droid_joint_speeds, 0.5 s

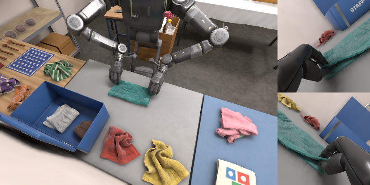R joints 85 26 -126 118 -5 -86 121, 473 -67 806, 50 4 -87, 86 6 50, 6, tips 15 36 124, 20 55 126, 4 58 125, -13 58 122, -29 61 110. L joints 69 56 -105 117 -19 -50 102, 497 166 806, 48 -14 -87, -83 24 -50, 5, tips 15 -38 124, 21 -57 126, 4 -58 126, -13 -60 123, -29 -59 110. Torso joints 262. Base. Camera 969 207 1514, -53 -14 -84, -25 97 0

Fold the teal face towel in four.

[0.00, 0.00, 0.00, 0.00, 0.00, 0.00, 0.00, 0.76, 0.000, -0.006, 0.000, 0.002, 0.005, -0.001, 0.000, 0.004, 0.000, 0.001, 0.004, 0.000, 0.001, 0.001, -0.002, 0.00, -0.01, 0.00, -0.01, 0.01, 0.00, 0.00, 0.76, -0.001, 0.007, 0.000, 0.000, -0.005, -0.003, 0.000, -0.004, -0.001, 0.002, -0.006, -0.002, 0.002, -0.005, -0.002, 0.000, 0.000, 0.000, 0.000]
